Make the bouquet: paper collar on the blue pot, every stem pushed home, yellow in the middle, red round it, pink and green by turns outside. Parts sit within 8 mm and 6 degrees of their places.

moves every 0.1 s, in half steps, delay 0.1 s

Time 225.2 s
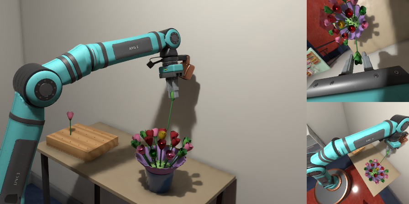C518 R529601564517595474449531581025

R493620484486500503500
R493584489
R495552492494500501500
hold
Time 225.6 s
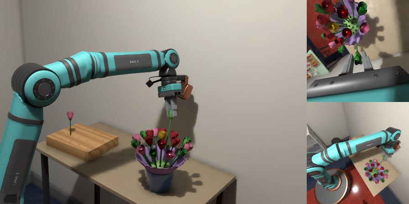C518 R528619562516593467449536578025

hold
R497500498
hold
hold
hold
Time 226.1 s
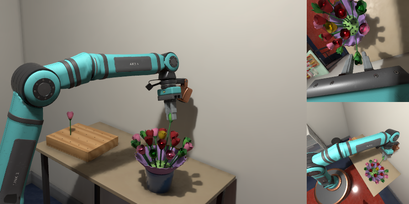C518 R528622562516593467449536578025

hold
R496496500
R493496500
hold
R496496500
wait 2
R495508492
R492520486
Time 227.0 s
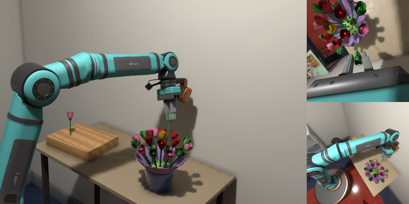C518 R528621562516593467449536578025

R490532479
R489538476499500502500
R489540476
R489542476
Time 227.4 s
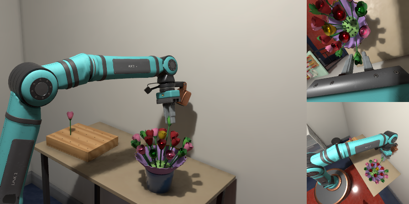C518 R527625560516593467449536578025

R490544475
R489546472
R492536476
R494526484
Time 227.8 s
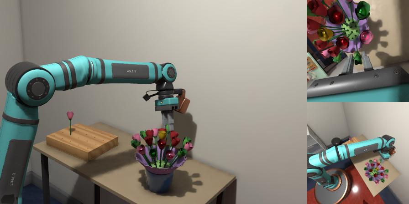C518 R525633556515593466449536578025

R495512490
hold
hold
hold
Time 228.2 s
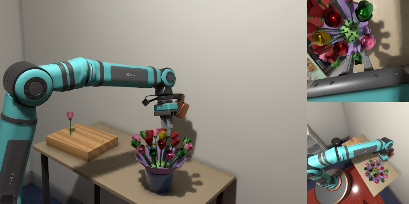C518 R525636554515593466449536578025

hold
R497498501501500498514
hold
hold
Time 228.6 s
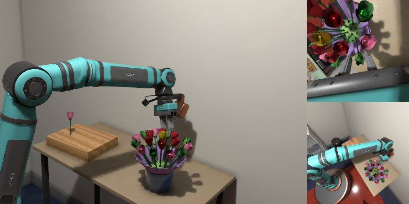C518 R525636554515593466449536578039

hold
R500484504
R504462517
R489444536
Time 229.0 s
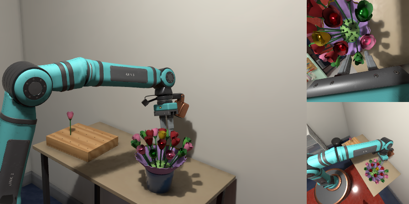C518 R525636554515593467449536578039

R463438555506500499500
R425452566509500496500
R391472568515500495500
R367490567518500495500
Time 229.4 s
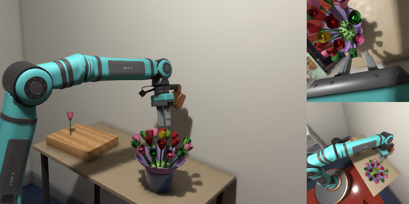C518 R520628562516594469449535579039

R357504566519500496500
R352506565519500496500
R351510567519500496500
R350510566519500496500
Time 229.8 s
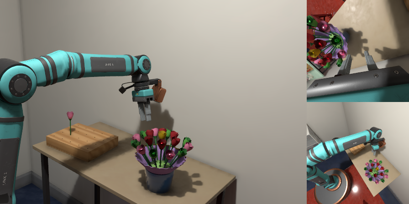C518 R499628573519596478450529582039

R350510566519500496500
R351510564521500497500
R352508565522500495500
R352510565521500497500
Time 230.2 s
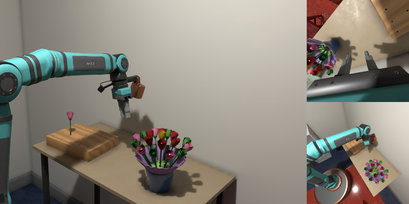C518 R476630583522597487451522584039

R351508567519500496500
R351510566519500496500
R351508566519502496500
R351508566522500495500
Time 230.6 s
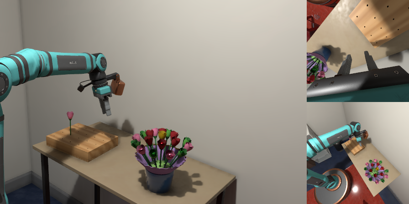C518 R454631593525597497451515586039

R351508566521500497500
R351510566521500497500
R352510566519500496500
R360508564519500496500
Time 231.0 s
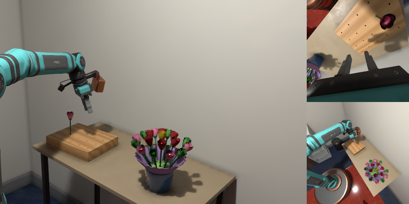C518 R432633603527596507452508587039

R373506558518500495500
R398504545514500497500
R432502529510500499500
R461500515
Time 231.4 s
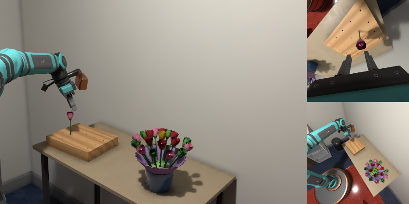C518 R413634612530594515452502588039

R484500506
hold
hold
hold
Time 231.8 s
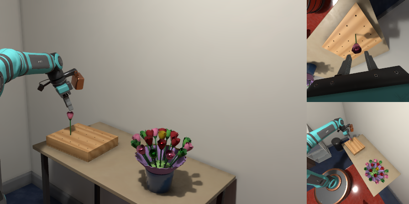C518 R410635613530594516452500588039

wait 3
R502498497
hold
hold
R502516497500500500497
R502534497
R502556497
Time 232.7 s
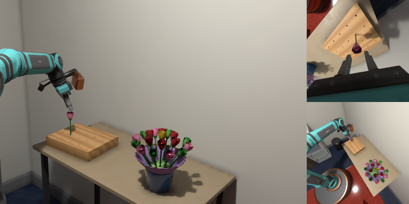C518 R410635613529594516452500588037

R501564498
R501554498
R501538498
R501518498
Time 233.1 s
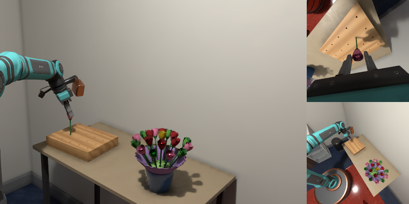C518 R410644613530594516452500588036

hold
hold
R501498498501500498497
hold
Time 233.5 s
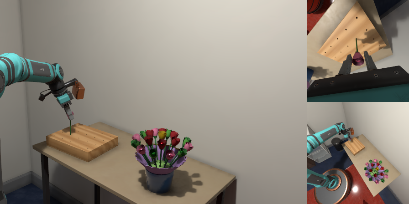C518 R410646613529594516452500588036

R499498497500500500497
hold
R499494497500500500497
R501472498
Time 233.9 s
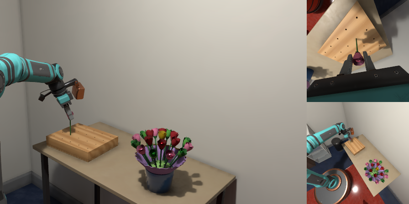C518 R410647613530594516452500588032

R501444498
R501406498500500500497
R502376497
R509358494
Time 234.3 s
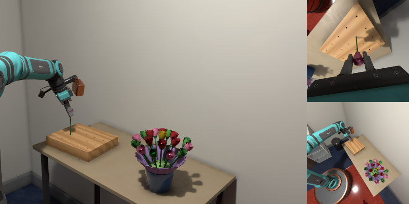C518 R411641613530594516452500588030

R522356489499500502497
R554378474498500503500
R589408462495500507500
R617434449493500507500
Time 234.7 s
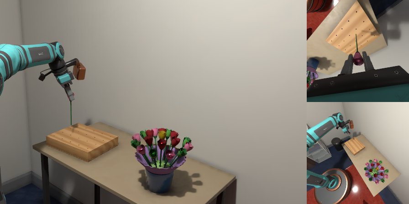C518 R413620612529594516452500588028

R630450443493500507497
R635458442493500507500
R638462440493500507500
R638464440493500507500
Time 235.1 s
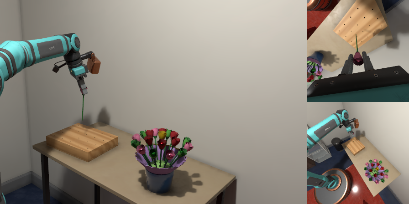C518 R431611605525596513452501588027

R639464441491500506500
R638464442491500506497
R638462441491500506500
R638462441493500507500
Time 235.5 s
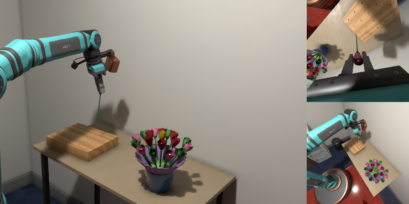C518 R452606596521597509451503587026

R637462441493500507500
R637464440491500506500
R637462440491500506500
R637462439491500506500
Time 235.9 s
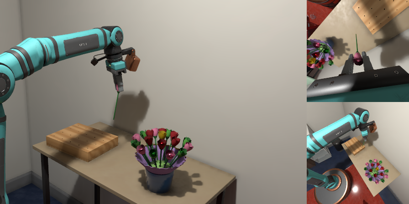C518 R473600587517598505451504587025

R636462441491500506500
R637462441491500506500
R636462442491500506500
R637462440491502506500
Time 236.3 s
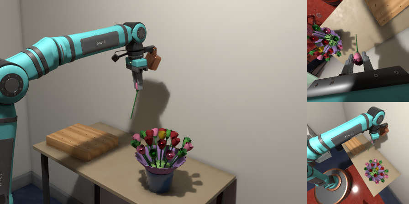C518 R494595579513599501451506587025

R636464442491502506500
R636468439490500508500
R636476438490500508500
R632496436489500510500
